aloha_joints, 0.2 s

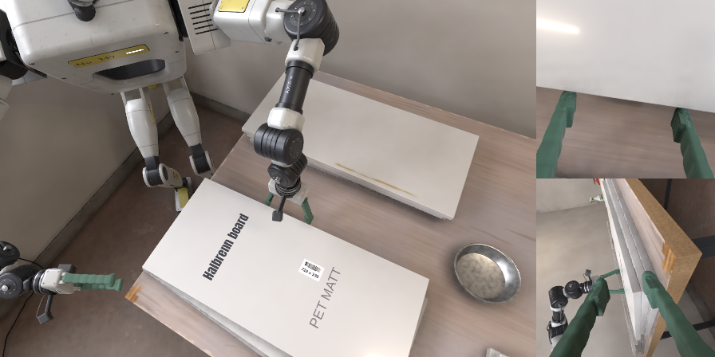R joints 92 45 -80 76 -9 41 -34, 709 -152 68, 27 95 -14, -3 -13 -99, 44. L joints -35 142 52 88 -65 16 95, 637 377 51, 0 0 -100, -69 -72 0, 124. Torso joints 301. Camera 1017 261 926, -50 8 -86, 27 96 -6
[-0.614, 2.482, 0.913, 1.538, -1.136, 0.275, 1.655, 1.00, 1.613, 0.790, -1.398, 1.329, -0.159, 0.723, -0.590, 0.36, 0.301]

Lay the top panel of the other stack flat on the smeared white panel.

[-0.634, 2.542, 0.931, 1.470, -1.137, 0.299, 1.667, 1.00, 1.613, 0.771, -1.402, 1.287, -0.159, 0.745, -0.598, 0.36, 0.300]
